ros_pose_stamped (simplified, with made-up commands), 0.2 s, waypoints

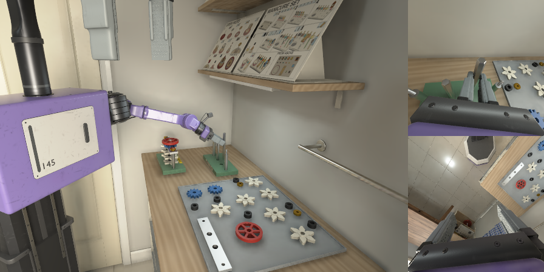R 508 -165 581, 0 0 -100, 0 100 0, 94. L 319 733 153, 77 34 -54, 41 -91 2, 15. Base. Camera 702 -416 572, -37 88 -30, 92 39 1
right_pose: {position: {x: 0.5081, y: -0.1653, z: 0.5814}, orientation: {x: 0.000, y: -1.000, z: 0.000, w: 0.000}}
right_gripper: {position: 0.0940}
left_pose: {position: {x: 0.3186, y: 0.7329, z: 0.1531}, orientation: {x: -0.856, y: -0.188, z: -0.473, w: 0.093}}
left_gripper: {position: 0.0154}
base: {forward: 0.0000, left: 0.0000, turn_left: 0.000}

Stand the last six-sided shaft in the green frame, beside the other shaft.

right_pose: {position: {x: 0.5085, y: -0.1657, z: 0.5811}, orientation: {x: 0.000, y: -1.000, z: 0.000, w: 0.000}}
left_pose: {position: {x: 0.3091, y: 0.7264, z: 0.1414}, orientation: {x: -0.857, y: -0.183, z: -0.473, w: 0.094}}
left_gripper: {position: 0.0004}
